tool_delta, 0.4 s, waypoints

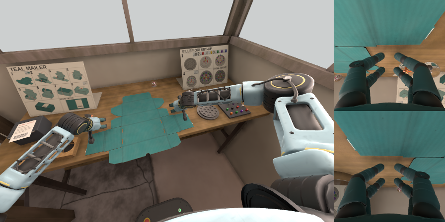R 64 514 516, -17 80 57, -96 0 -29, 20, tips 19 -18 131, 19 18 131, -19 18 131, -19 -18 131. L -387 515 379, -17 80 57, -96 0 -28, 20, tips 19 18 131, 19 -18 131, -19 -18 131, -19 18 131. Base. Camera 1350, 0 73 69, 100 0 0

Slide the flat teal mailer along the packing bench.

R507500509500500500501t500500499i500500500m500500500r500500500 L507500509500500500501t500499500i500499500m500499500r500500500 B500500500
